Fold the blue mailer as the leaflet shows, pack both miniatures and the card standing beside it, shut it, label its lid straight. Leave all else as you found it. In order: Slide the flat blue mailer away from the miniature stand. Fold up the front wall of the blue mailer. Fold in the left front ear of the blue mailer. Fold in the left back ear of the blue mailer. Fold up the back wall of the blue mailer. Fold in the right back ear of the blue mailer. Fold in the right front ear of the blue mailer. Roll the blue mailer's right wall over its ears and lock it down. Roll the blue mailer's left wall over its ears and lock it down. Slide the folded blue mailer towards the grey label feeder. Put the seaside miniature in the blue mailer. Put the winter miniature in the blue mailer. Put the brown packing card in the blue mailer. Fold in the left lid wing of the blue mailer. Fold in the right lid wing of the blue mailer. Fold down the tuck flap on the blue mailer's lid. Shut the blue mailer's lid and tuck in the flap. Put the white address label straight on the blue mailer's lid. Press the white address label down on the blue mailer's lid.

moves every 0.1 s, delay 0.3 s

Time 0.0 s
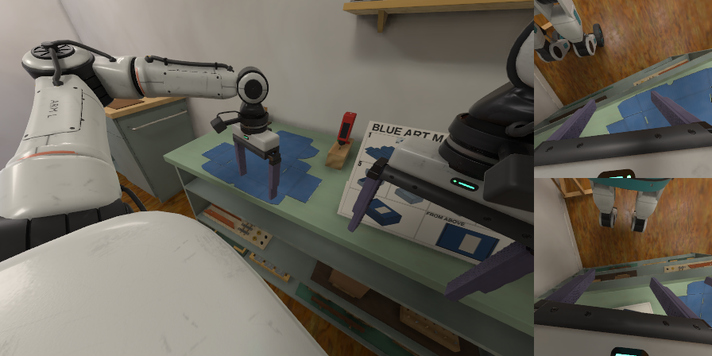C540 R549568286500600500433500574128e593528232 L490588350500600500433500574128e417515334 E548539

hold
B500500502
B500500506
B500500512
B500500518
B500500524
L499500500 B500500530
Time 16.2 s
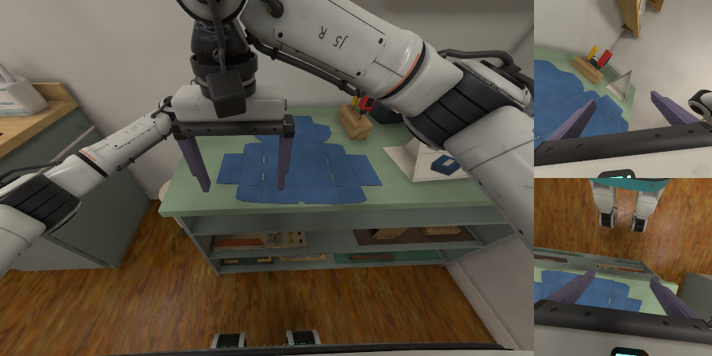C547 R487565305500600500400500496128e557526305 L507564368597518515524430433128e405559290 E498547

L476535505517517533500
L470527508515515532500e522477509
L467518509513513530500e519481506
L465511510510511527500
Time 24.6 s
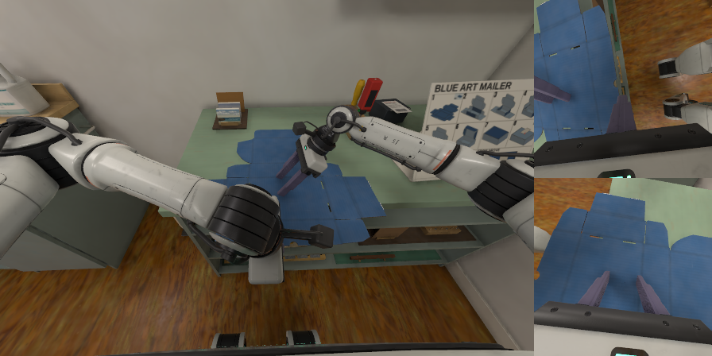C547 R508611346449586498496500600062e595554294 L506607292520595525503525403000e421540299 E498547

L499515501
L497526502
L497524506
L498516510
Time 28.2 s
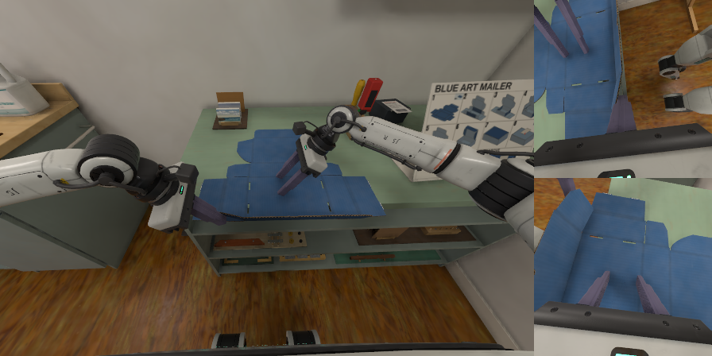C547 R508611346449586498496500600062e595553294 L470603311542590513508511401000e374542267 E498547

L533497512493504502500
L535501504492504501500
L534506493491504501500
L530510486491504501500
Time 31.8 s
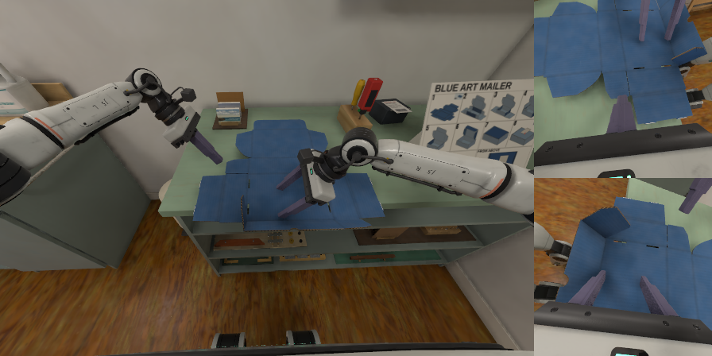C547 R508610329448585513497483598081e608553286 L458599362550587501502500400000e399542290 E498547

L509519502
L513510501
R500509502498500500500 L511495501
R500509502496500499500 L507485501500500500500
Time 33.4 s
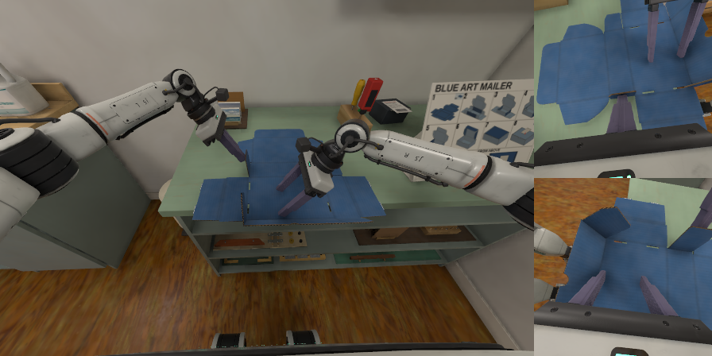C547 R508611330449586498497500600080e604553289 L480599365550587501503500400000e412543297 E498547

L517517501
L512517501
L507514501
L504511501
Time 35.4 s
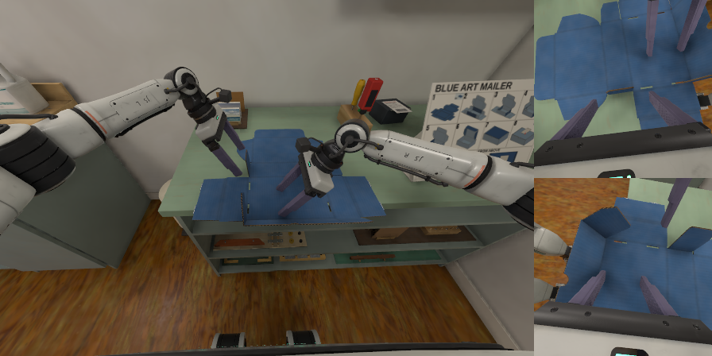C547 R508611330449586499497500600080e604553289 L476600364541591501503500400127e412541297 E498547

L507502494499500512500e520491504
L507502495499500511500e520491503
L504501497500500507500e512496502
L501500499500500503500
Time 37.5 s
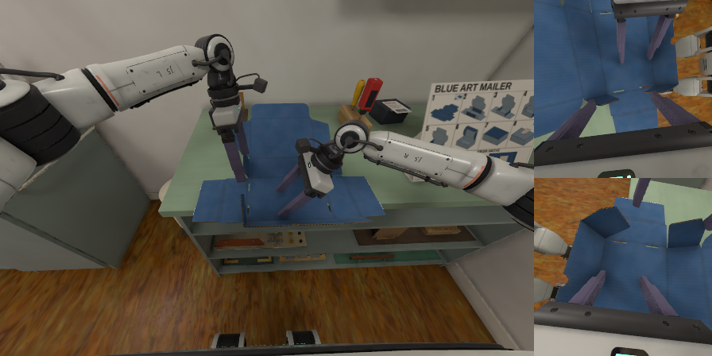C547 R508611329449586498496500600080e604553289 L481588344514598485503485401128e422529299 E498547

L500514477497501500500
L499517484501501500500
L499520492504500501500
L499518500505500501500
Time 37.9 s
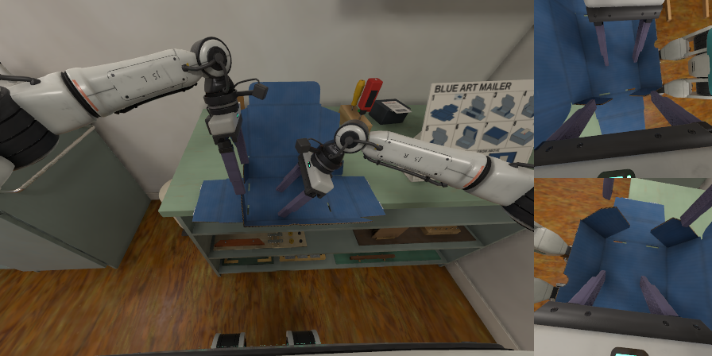C547 R508611330449586498496500600080e604554289 L482588334515597483503483402128e415529298 E498547

L498514507503500501500
L499511511501500501500
L499511513501500500500
L499513510500500500483
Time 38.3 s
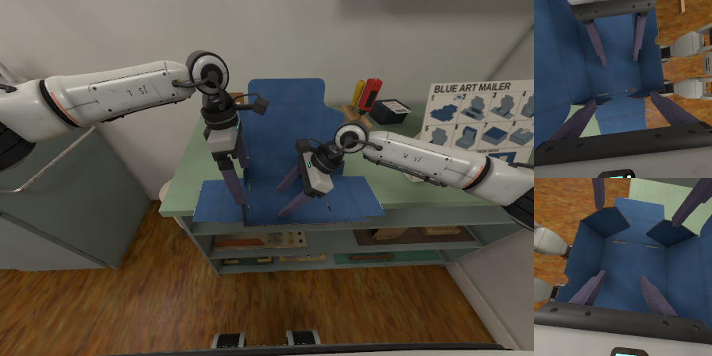C547 R508611330449586498496500600080e604554289 L482591332514599496503496400127e409530296 E498547

L499515504
R500503503500501499460 L500517499496501501467
R500492506500501499460 L500519497
R512485509501501499460 L499518498496500500485
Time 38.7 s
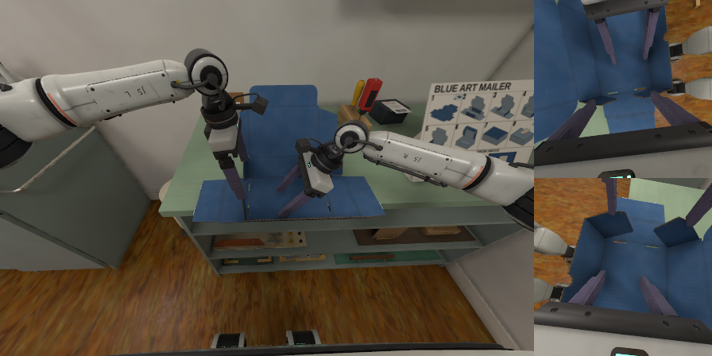C547 R508611330449586498496500600080e604554289 L482591337514599504503503400127e408529295 E498547

R533484509502501500460 L499520499
R549488508503502500460 L498518500496500501487
R554490509504502500460 L499519500
R553493510505503500500 L499516500497500501494
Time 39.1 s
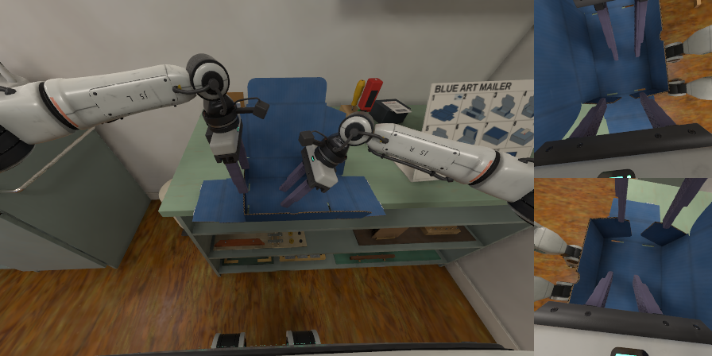C547 R512607332450587500497499600040e605552289 L482593336515599504503504400078e408530295 E498547

R553497514506504499500 L500516500
R553499516507504499500 L501514501
R553501518508505499500
R553502519509506499500e517491472
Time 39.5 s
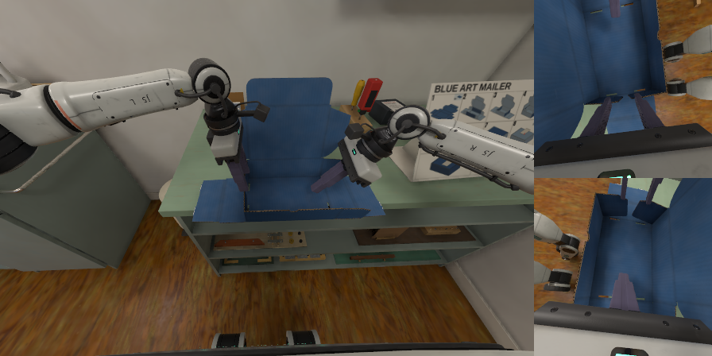C547 R536602336450586509502491600000e619548276 L482594336514599504503503400055e408530295 E498547

R553501519509505498500
R545500527509505498500
R530502540508505498500
R515501551506504497500
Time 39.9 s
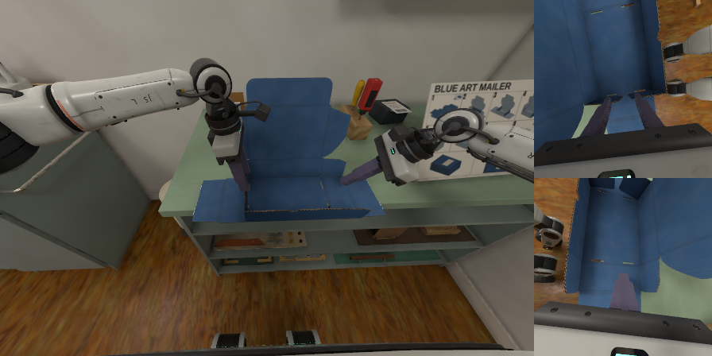C547 R560602343452585524509478597000e628545263 L483594336514599503503503400055e409530296 E498547

R502500556505503497500
R497500544504502498500
R497501521
hold
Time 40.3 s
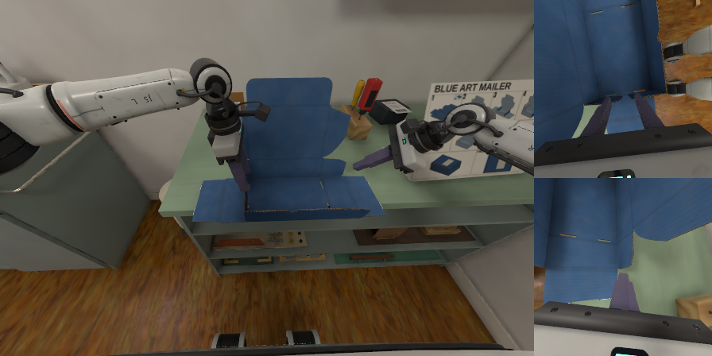C547 R571601361457583536514467593000e627546265 L483594336514599503503503400055e409531296 E498547

hold
hold
hold
R500503502
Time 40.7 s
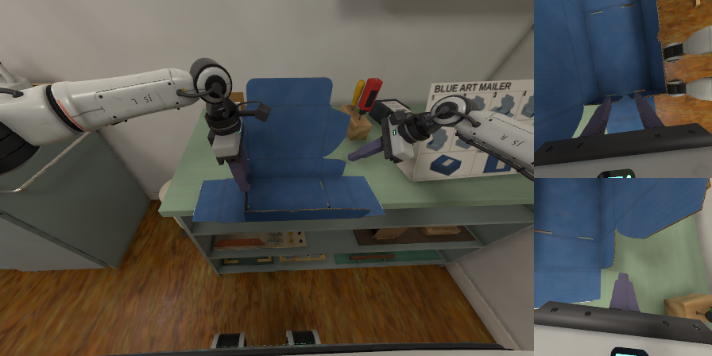C547 R570601369458582539515464592000e622548272 L483594336514599503503503400055e409530296 E498547

R500504503
hold
hold
hold
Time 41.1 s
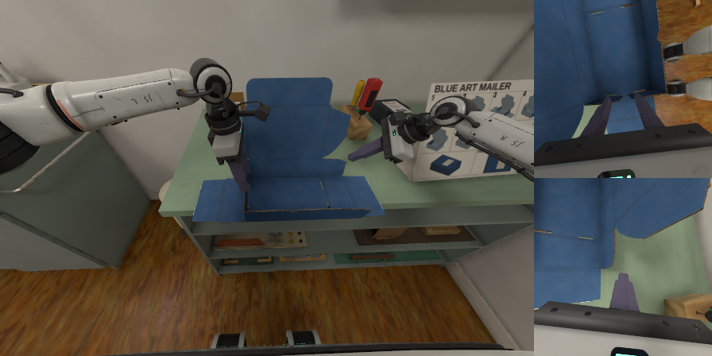C547 R570601370458582539515464592000e622548272 L483594336514599503503503400055e409531296 E498547

L499514501499500501495
L499515500500500501487
L499516500500499500500
L499516500500499500480
L499517499500500501500e500501500
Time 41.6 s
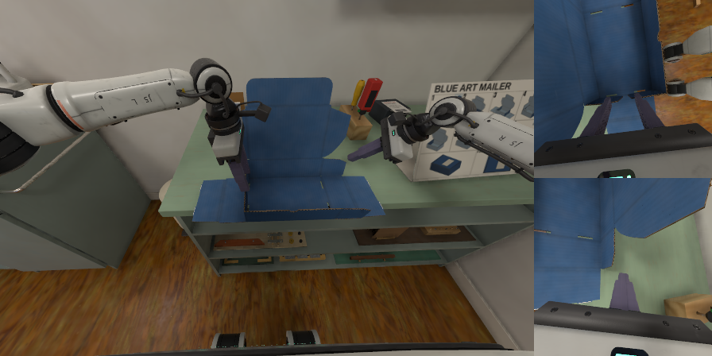C547 R570602370458582539515464592000e622548272 L483594336514599504503503400055e409530296 E498547

L500511499501500501492e500499500
L499510499501500501500
R500501501
hold
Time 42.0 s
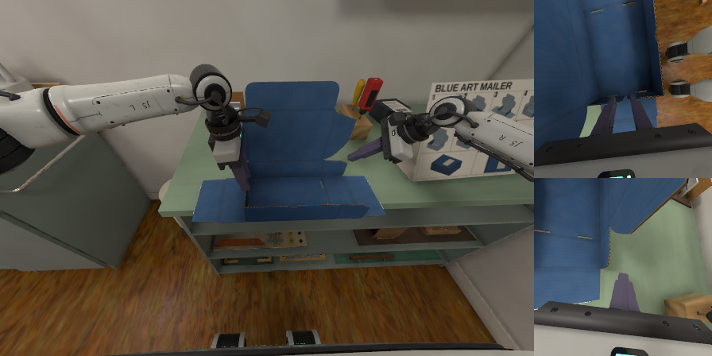C547 R570602370458582539515464592000e622548272 L483596336514599507504506400032e408530295 E498547

hold
hold
R478501498500499500500 L500507500499500500505
R459501493
R470500480501500498500
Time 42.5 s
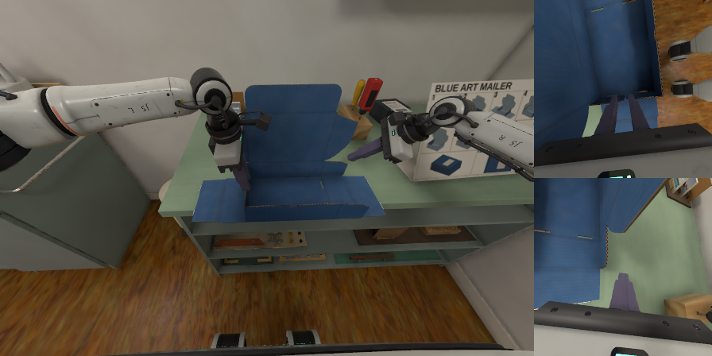C547 R570602370458582539515464592000e622548272 L483597336514599509504508400025e407530295 E498547

R491500466502501496500 L499508499
R497501461503501495500
R490502462503501495500
R480502468503501494500
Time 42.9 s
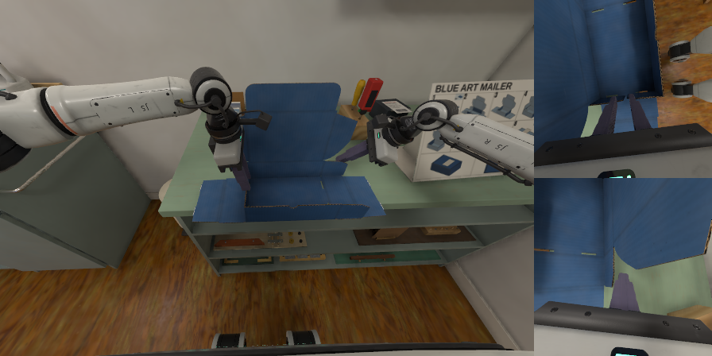C547 R559602365459582539514463592000e622548272 L484597336515599509504508400028e408530294 E498547

R472501475503501494500e498498504
R465501485503500493500e489499520
R462501494503500493500e480504531
R463500507503501493500
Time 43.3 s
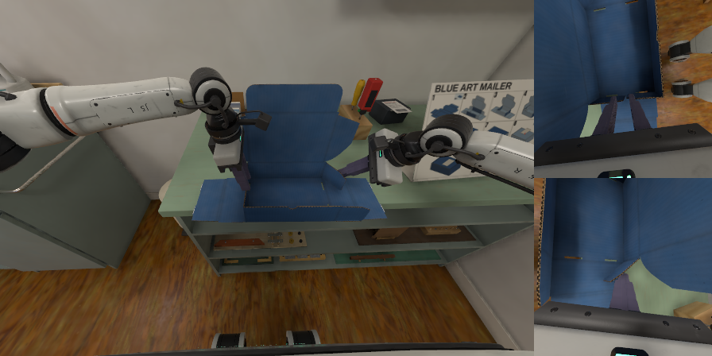C547 R554602349467583545513456589000e627546263 L483597336514599509504509400028e407530295 E498547

R466500516503501494500
R475500521
R484500521500500499500
R492501513
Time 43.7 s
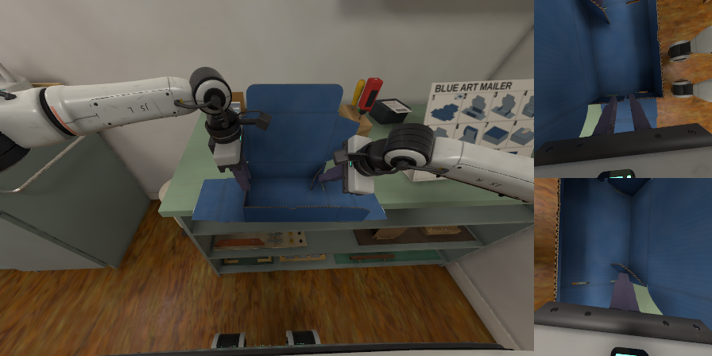C547 R538602346477583550509450586000e619547275 L483597336514599509504509400028e407530295 E498547

R498501502
R503500485495503503500
R506499471489507506500
R509499465486508507500
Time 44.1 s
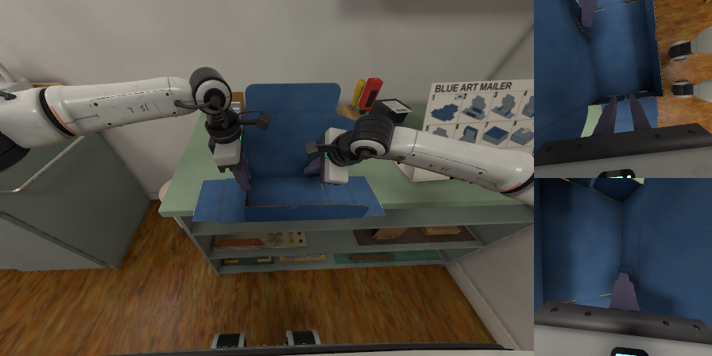C547 R530602353480584551507449586000e611548285 L483597336514599509504509400028e407530294 E498547

R514501465485507507500
R527501471486507506500
R540502478486507505500
R546502483487506504500
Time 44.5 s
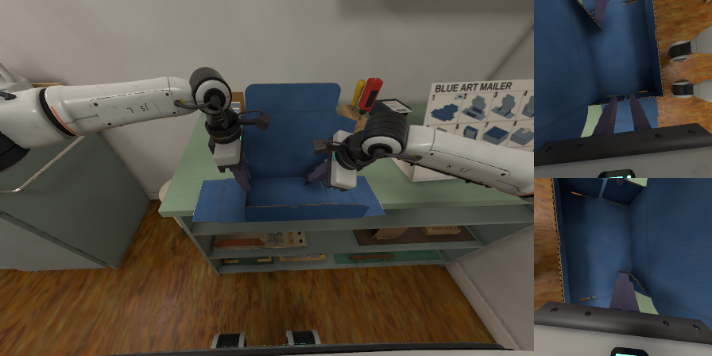C547 R533601342478588541518462591000e615548281 L483597336514599509504509400028e407530295 E498547

R548502486489506503500
R548502488490506502500
R547502488491507501500 L499509499499500501506
R541501480491508501500
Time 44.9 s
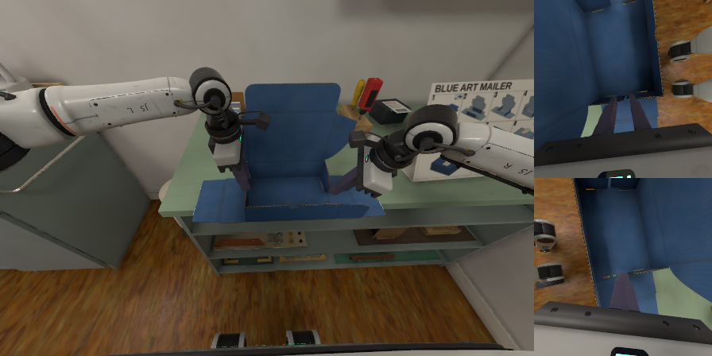C547 R549602332474593526530483594000e625545268 L483597336514599509504509400028e407530294 E498547

R531501470491509501500
R517501460492510501500
R502501456493510501500
R479500472495506500500
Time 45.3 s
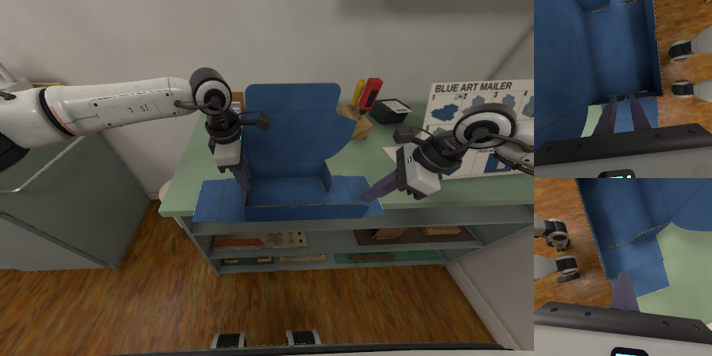C547 R569602325473595515540497591000e632542254 L483597336514599509504509400028e407530294 E498547

R461500494497502500500
R467501516498503500500e490507537 L500510499
R483501531497506500500
R489500538496509501500
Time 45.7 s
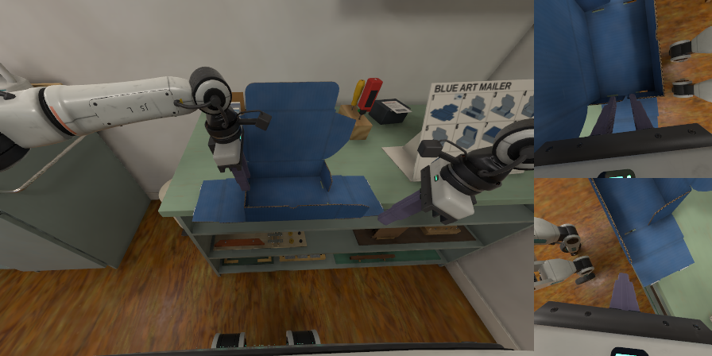C547 R570602309473596510552506585000e635539244 L483596336514599510504509401032e407530295 E498547

R486500537495512501500
R480500533494514501500
R473501526494515501500
R466501515494515501500
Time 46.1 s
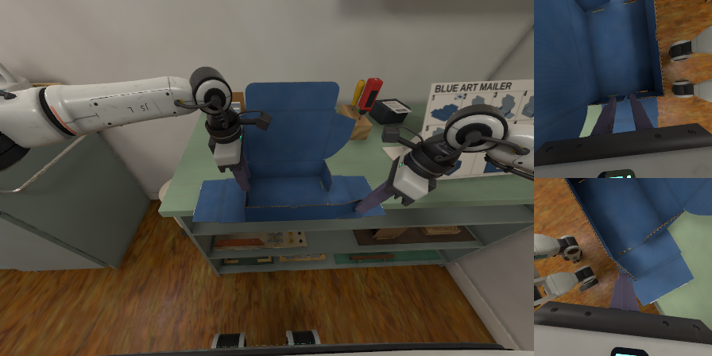C547 R559602319474596507559510580000e629543261 L483596336514599510504509401032e407530295 E498547

R462500505494515501500
R464500495494515500500
R469501487494515500500
R476501481495513500500
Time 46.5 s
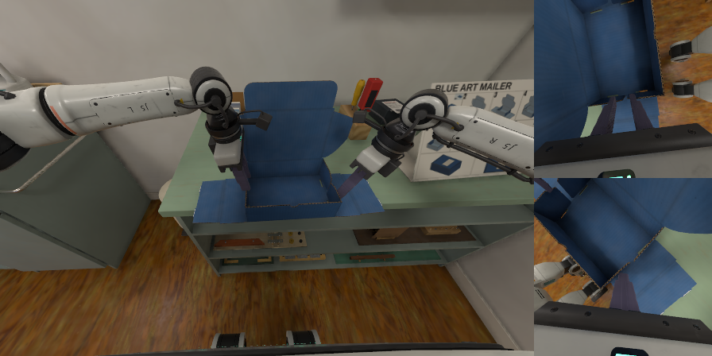C547 R548602330474596503575519563000e619545276 L483596336514599510504509401032e407530295 E498547

R484500480496509501500
R492500488497505501500
R500501498499500500500
R511501511502493500500
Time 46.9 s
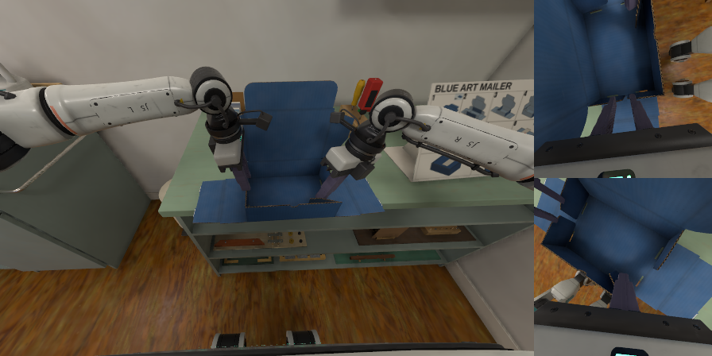C547 R534602325475597500587523543000e613546283 L483596336514599510504509401032e407530295 E498547

R523501521505487500500e509495492
R531501519507485500500 L502510499
R536501513507486500514 L506510499
R541502506505491500508 L510510499
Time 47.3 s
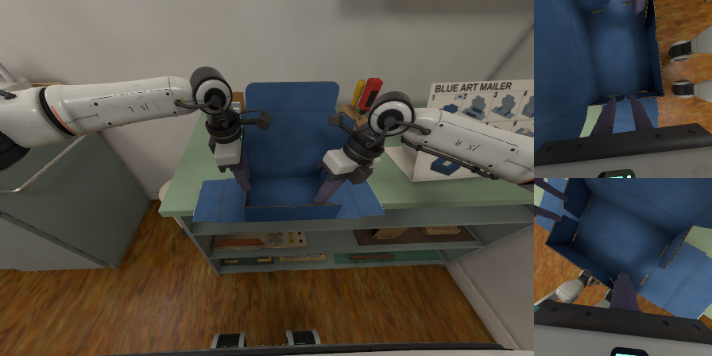C547 R534602324474597500587523544000e613546282 L484596336514599510504509400032e407530295 E498547

R544504500502498500517 L510511499498500501507
R542506495498507500500 L510511499
R539507494495513500527 L508510500
R538508493494516500500 L504510500
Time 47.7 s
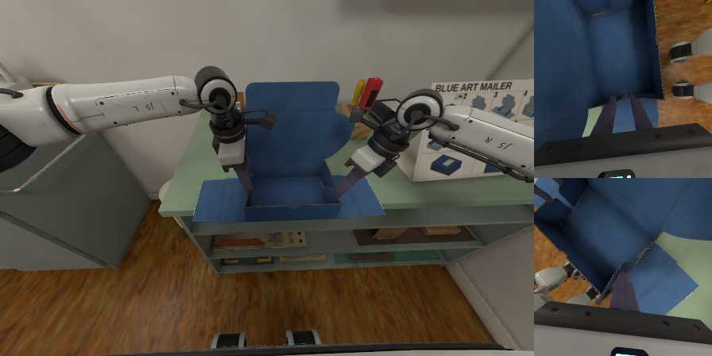C547 R550602329474596504577519561000e621544274 L486596336514599510504509400032e410530295 E498547

R538508493493517499511 L500510499
R538508494494516499500
R538508493494516500510
R538508493494516500500
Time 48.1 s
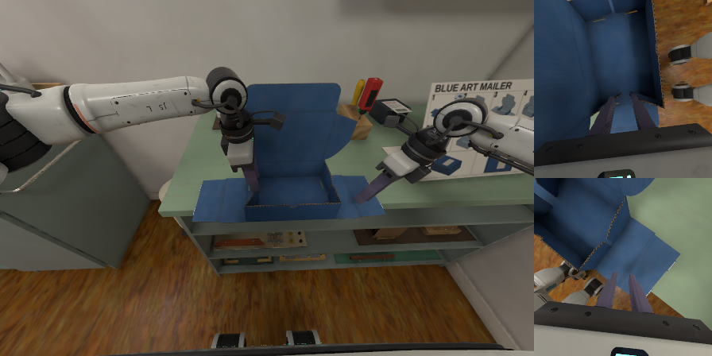C547 R568605327473596503586522547027e628544263 L490597336514599509504508400038e413530297 E498547

R537509494494515500508
R532514494495514500500
R524519495496511500500
R511524498497506500500
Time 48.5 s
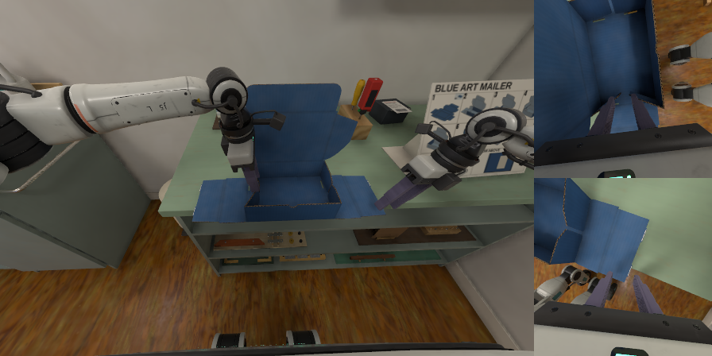C547 R585608324474597501594525522048e632542254 L490597336514599509504508400038e413530297 E498547

R501526500
R497517501
R499506501
hold
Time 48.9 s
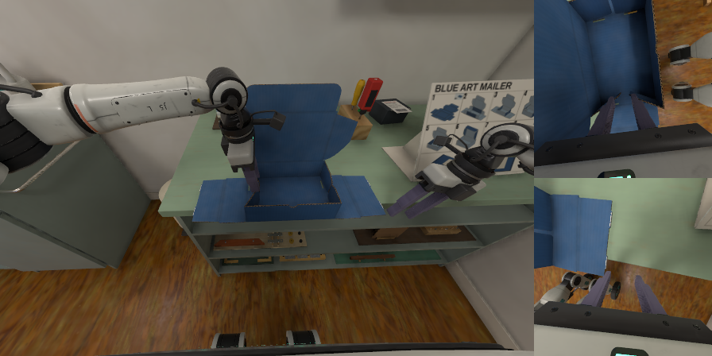C547 R595616321473596499596527504056e633543250 L490597336514599509504508400038e413530297 E498547

hold
hold
hold
R499499500
hold
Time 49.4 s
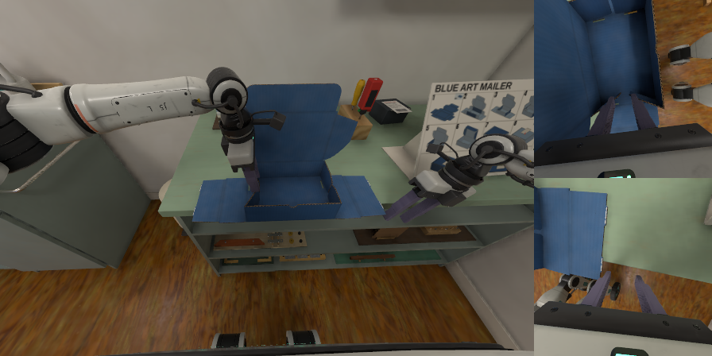C547 R595620321474596499596526504056e633544251 L490597336514599509504508400038e413530297 E498547

R500499500
hold
hold
hold
R495496501
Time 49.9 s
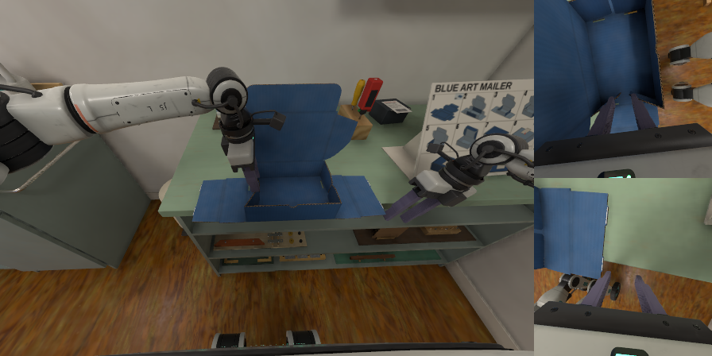C547 R595620321474596499596526504056e633544251 L490597336514599509504508400038e413530297 E498547

R491490501
R492483501
R493478500500500500500
R490473501
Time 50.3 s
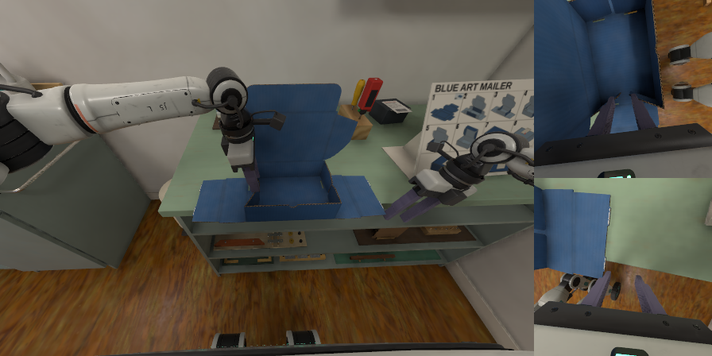C547 R593618321474596499596526504056e633543251 L490597336514599509504508400038e413530297 E498547

R487470501
R482468501e499492506
R478467500
R473468500
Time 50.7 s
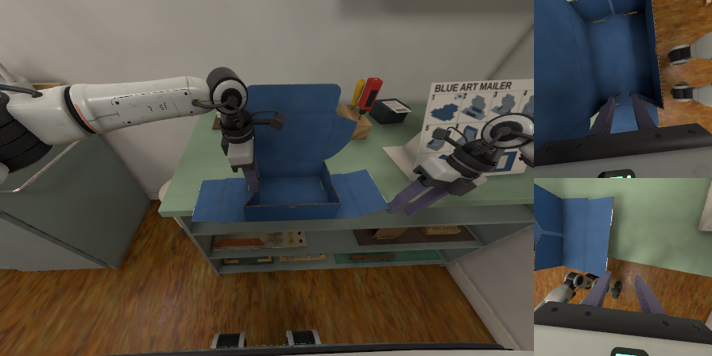C547 R591608321474597499597526504055e633542251 L490597336514599509504508400039e413530297 E498547

R470471500
R467475500
R465478500
R462482500
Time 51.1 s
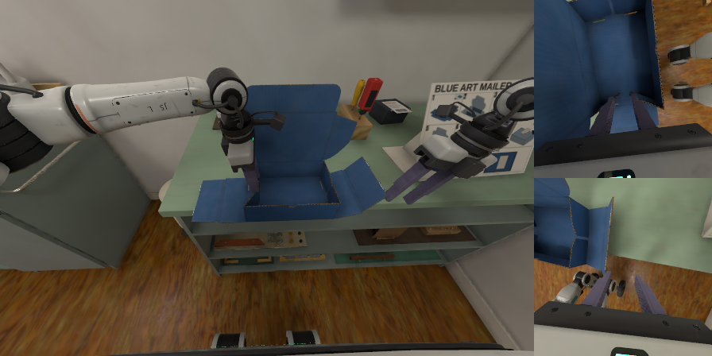C547 R581594321474597499597526504056e632539254 L490597336514599508504508400039e413530297 E498547

R461487500
R460493502500500499500
R460497503500500497500
R465501503500500493500
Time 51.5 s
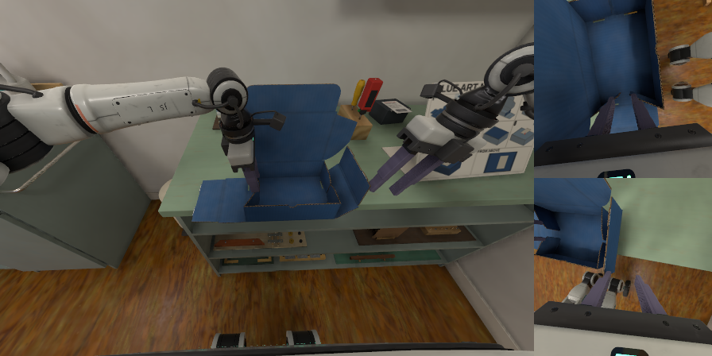C547 R566584320474597499597526505056e629538262 L490597336514599509504508400038e413530297 E498547

R470505504500500489500
R475510504500500486500e470493535
R480515504501500485500
R485522504501500490500
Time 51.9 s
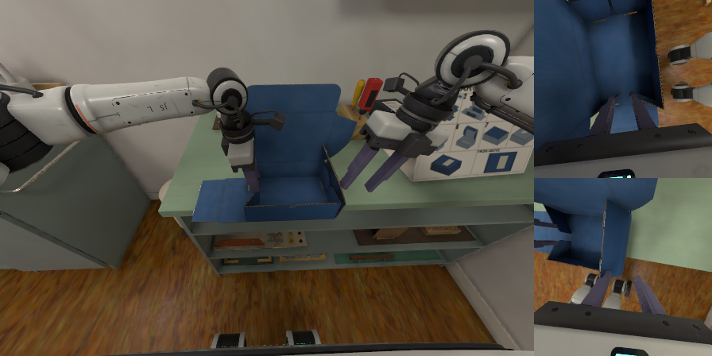C547 R550583321482598499598518505056e621538275 L490597336514599509504508400038e413530297 E498547

R489528503
R495530503500500498500
R498529504500500496500
R499529506500501495500
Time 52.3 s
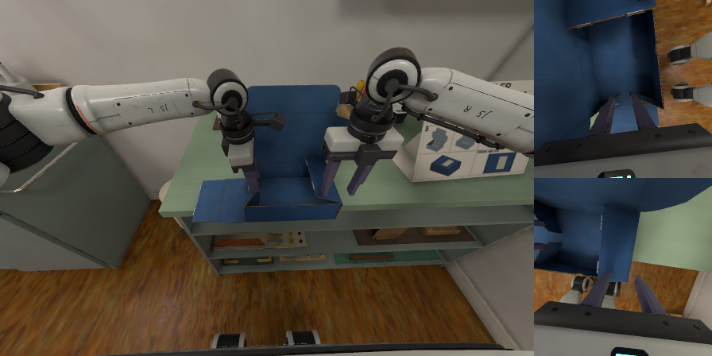C547 R542591322500600500600500505056e608537288 L490597336514599509504508400038e413530297 E498547

R500528507500500494485
R504519505500500496500
R507508502500500498470
R509502501
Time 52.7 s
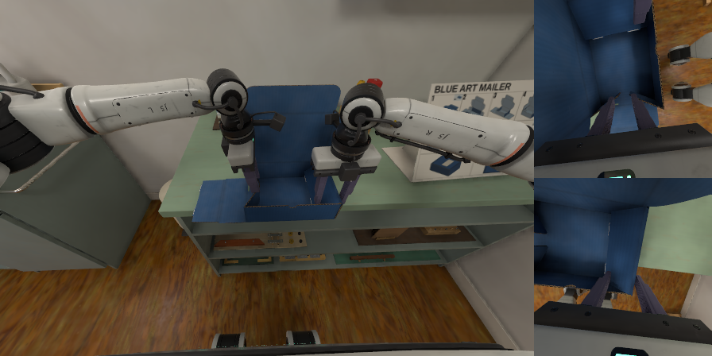C547 R541603323506600500600494504056e605542291 L490597336514599508504508400039e413530297 E498547

R509500501501500499460
R508500501500500499460 L499509500
R502500501
R501501500
